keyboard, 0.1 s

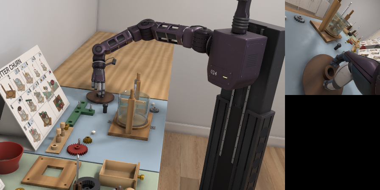R -134 678 1624, 0 100 0, 15 0 -99, 46, tips 12 10 105, 20 68 105, 5 68 105, -8 33 55, -18 33 50. Base. Camera 710, 4 38 92, 99 -10 0

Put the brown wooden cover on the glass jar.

> x8 thumb 0 2 0 index 0 -2 0 middle 0 -2 0
